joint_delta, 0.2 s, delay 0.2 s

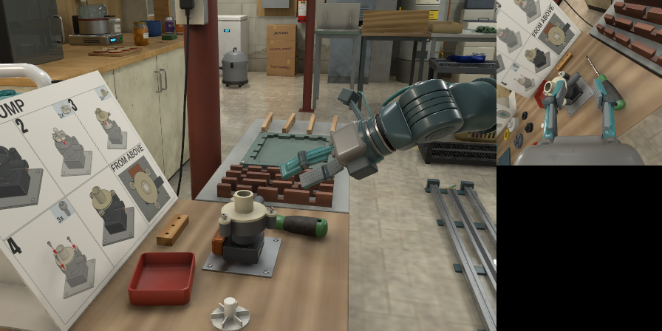R joints -35 90 81 81 -47 -55 -80, 749 315 122, 82 -17 -55, -49 -70 -52, 48. Torso joints 514. Base. Camera 678 1035 407, 20 -92 -35, -98 -21 0

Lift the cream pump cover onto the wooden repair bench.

R545580559559797268421500 B500500500
